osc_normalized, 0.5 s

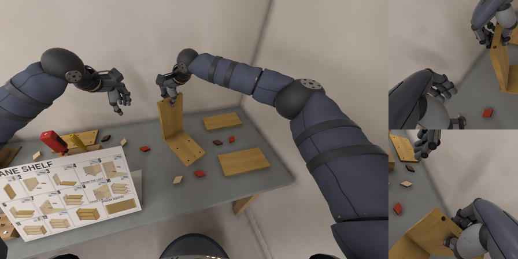R 631 105 304, 1 0 -100, 66 75 0, 9, tips 17 33 124, 21 58 125, 3 56 124, -12 54 121, -27 52 108. L 551 267 342, 0 0 -100, -100 10 0, 42, tips 15 -18 124, 21 -75 125, 4 -75 125, -13 -75 122, -28 -77 109. Base. Head 0 47. Camera 131 0 669, 68 0 -73, 0 -100 0

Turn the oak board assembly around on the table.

[-0.326, 0.090, -0.003, 0.007, -0.001, 0.863, 1.00, 0.000, 0.000, 0.000, 0.000, 0.000, 0.000, -0.001, -0.009, -0.004, -0.002, -0.008, 0.003, 0.000, 0.000, 0.000, 0.000, 0.000, 0.000, 0.000, 0.000, 0.000, 0.12, 0.000, 0.000, 0.000, 0.000, 0.000, 0.000, 0.000, 0.000, 0.000, 0.000, 0.000, 0.000, 0.000, 0.000, 0.000, 0.000, 0.000, 0.000, 0.000, 0.000]
